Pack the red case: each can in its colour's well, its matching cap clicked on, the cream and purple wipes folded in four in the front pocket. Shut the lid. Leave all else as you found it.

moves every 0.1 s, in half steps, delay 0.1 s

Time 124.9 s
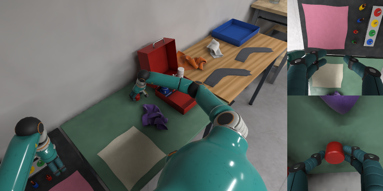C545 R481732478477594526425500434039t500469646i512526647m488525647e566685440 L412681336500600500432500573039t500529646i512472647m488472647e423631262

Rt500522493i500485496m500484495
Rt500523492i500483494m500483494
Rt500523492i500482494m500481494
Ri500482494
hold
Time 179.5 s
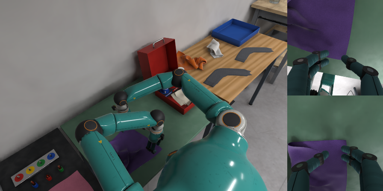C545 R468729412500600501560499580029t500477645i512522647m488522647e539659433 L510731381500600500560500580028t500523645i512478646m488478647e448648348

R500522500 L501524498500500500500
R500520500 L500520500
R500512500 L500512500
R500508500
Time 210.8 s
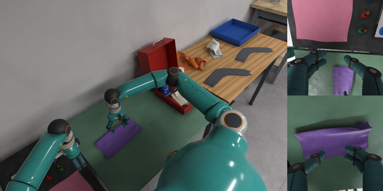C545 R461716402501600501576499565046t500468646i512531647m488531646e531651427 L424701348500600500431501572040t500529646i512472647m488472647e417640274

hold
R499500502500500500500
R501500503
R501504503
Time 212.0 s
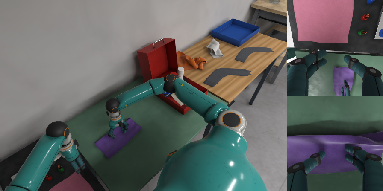C545 R459734405501600501571499571046t500468646i512531647m488531646e529661427 L423701346500600500431500572040t500529646i512472647m488472647e418640271

R502520501 L500500500
R502520501i500499500
hold
hold
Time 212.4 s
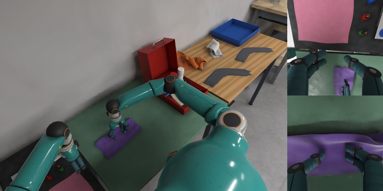C545 R459735405500600502571499571046t500468645i512532646m488531646e529662426 L424701346500600500431500572040t500529646i512472647m488472647e418640271

R502518501499500497500t500503501i500496501m500497501
R502516501t500504501m500496501
R502514501i500496500
R502516501501500498500t500505500i500495500m500495500
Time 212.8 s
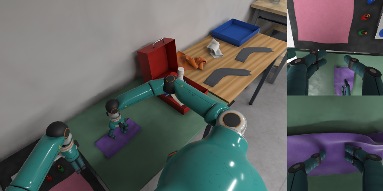C545 R458734405501600501571499571043t500470646i512530647m488530647e529662426 L424701346500600500431500572040t500529646i512472647m488472647e418640271

Rt500506500i500495500m500495500
R503516502i500495500m500495500
Rt500505500i500495500m500495500
Rt500505500i500495500m500495500
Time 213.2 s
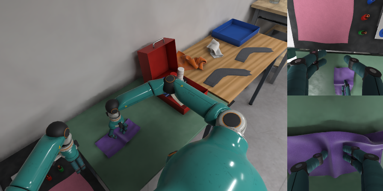C545 R458734405501600501571499571034t500475645i512525646m488525646e529662426 L424701346500600500431500572040t500529646i512472647m488472647e418640271

Rt500505500i500495500m500495500
Rt500505500i500496500m500496500
Rt500504500i500496500m500496500
R504514500502500497500t500504500i500496500m500496500
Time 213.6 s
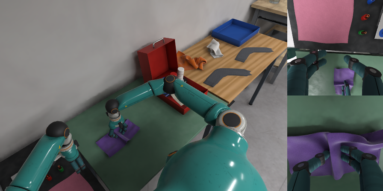C545 R458735405501600502571498571024t500480645i512520646m488520646e529662426 L424700346500600500431500572040t500529646i512472647m488472647e418640271

Rt500504501i500496501
Ri500496501m500496501
Rt500503501i500496501
Rt500504500i500495500m500496500
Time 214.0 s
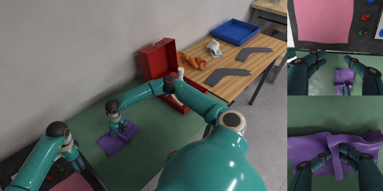C545 R458735405501600502571498571015t500484645i512516647m488517646e528662426 L424700346500600500431500572040t500529646i512472647m488472647e418640271

Rt500504500i500495500m500495500
Rt500502500i500495500m500495500
Rt500499500i500499500m500495500
Rm500495500
Rm500494500
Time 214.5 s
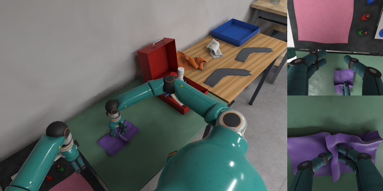C545 R459734406501600503571497571010t500486645i512513647m488513647e528662426 L424700346500600500431500572040t500529646i512472647m488472647e418640271

Rt500502499i500498499m500498499
Rt500508498i500494498m500495498
Rt500513495i500490496m500491496
Rt500514494i500488496m500490496
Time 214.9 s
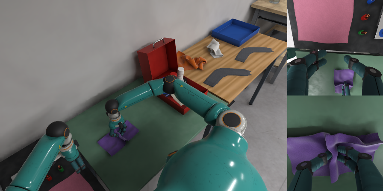C545 R458735405502600503571497571007t500487644i512512646m488510646e528662426 L424700346500600500431500572040t500529646i512472647m488472647e418640271

hold
hold
hold
hold
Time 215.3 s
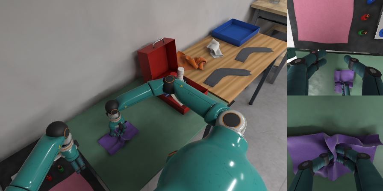C545 R458735405501600503571497571001t500490643i512509645m488507645e528662426 L424700346500600500431500572040t500529646i512472647m488472647e418640271

R502490501
R502466501
R500440500t500510496m500493497
R501430498e501456498
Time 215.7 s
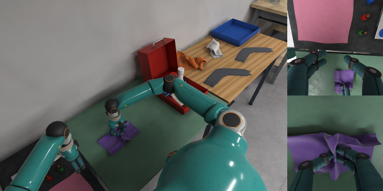C545 R459732406502600503571497571000t500490643i512508645m488507645e529660426 L423701346500600500431500572040t500529646i512472647m488472647e418640271

R500436500
R500450500t500511495i500492497m500492497
R500474500
hold
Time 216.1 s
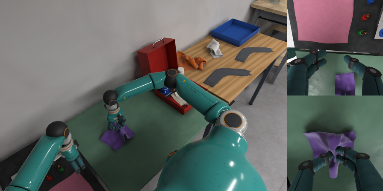C545 R459718405502600503571497571000t500490644i512508645m488507645e530652426 L424700346500600500431500572040t500529646i512472647m488472647e418640271

hold
hold
hold
hold
R500502500
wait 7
R510482506
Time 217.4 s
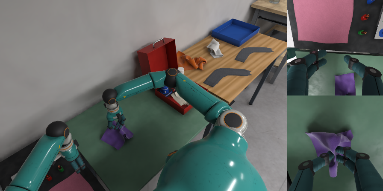C545 R459717405502600503571497571000t500491643i512508645m488507645e529652426 L423700346500600500431500572040t500529646i512472647m488472647e418640271

R520462513
R533442523
R548432529
R564440537
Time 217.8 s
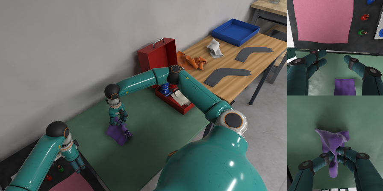C545 R463710408502600503571497571000t500491643i512508645m488507645e534647429 L423701346500600500431500572040t500529646i512472647m488472647e418640271

R576458544498500499500
R585476550497502501500
R589492550
R589500550e592494526
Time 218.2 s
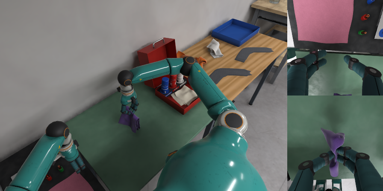C545 R479700418501600502571498570000t500491643i512508645m488507645e551642437 L423701346500600500431500572040t500529646i512472647m488472647e418640271

R589502550498502499500e598494520
R590502548497502501500e599496514
R590504548497502501500
R586502551
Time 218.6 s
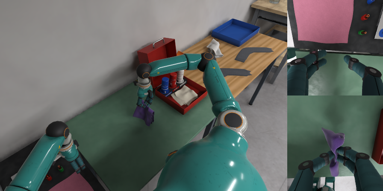C545 R499700429500600501572499570000t500491643i512508645m488507645e573641442 L423701346500600500431500572040t500529646i512472647m488472647e418640271

R584504554
R579508555
R571512556500502500500
R568516558
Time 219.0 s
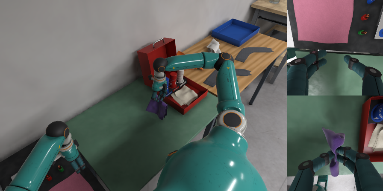C545 R517701441500600500572500569000t500491643i512508645m488507645e593642441 L424700346500600500431500572040t500529646i512472647m488472647e418640271

R565518559500500500500
R562520557499500502500
R559524553495500504500
R556528551494500506500
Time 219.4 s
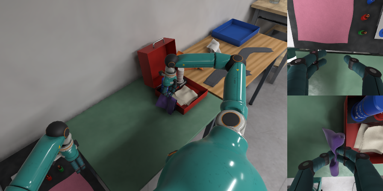C545 R532705454499600499573501569000t500491643i512508645m488507645e606643438 L423701346500600500431500572040t500529646i512472647m488472647e418640271

R552532549493500507500
R550536545493500507500
R547536543495500509500
R545536542496500507500e517500492
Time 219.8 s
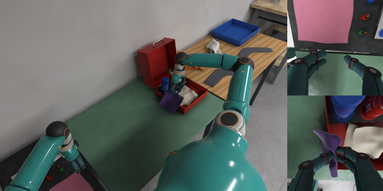C545 R543712465494600493572509568000t500491643i512508645m488507645e614645435 L424701346500600500431500572040t500529646i512472647m488472647e418640271

R543536541497500505500
R541534540497500505500
R543536538495500504500
R540532534497500505500
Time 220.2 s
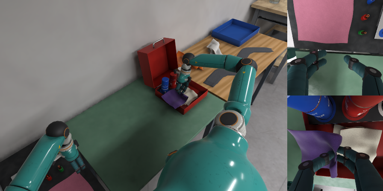C545 R552720474489599490572515568000t500491643i512508645m488507645e617646434 L423701346500600500431500572040t500529646i512472647m488472647e418640271

R533530530498500503500
R530526528498500503500
R524522522
R515512514
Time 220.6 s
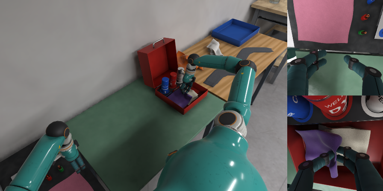C545 R560727481485598487571520568000t500491643i512508645m488507645e617649435 L424701346500600500431500572040t500529646i512472647m488472647e418640271

R505504503500500500500
hold
hold
hold
hold
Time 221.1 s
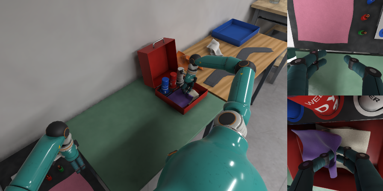C545 R562729482485598486571520567000t500491643i512508645m488507645e617649435 L423701346500600500431500572040t500529646i512472647m488472647e418640271

R499498502
R499496502
hold
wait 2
R502500501501500498500t500508496i500494497m500494497
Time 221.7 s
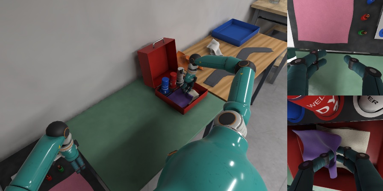C545 R561728482485598486571520568000t500491643i512508645m488507645e617649435 L423701346500600500431500572040t500529646i512472647m488472647e418640271

R503498502502500497500t500499500i500503500m500503500
R503498502503500495500t500487501i500513501m500514501
R502498504505500496500t500483502i500516501m500517501
R504498505505500496500i500514501m500515501
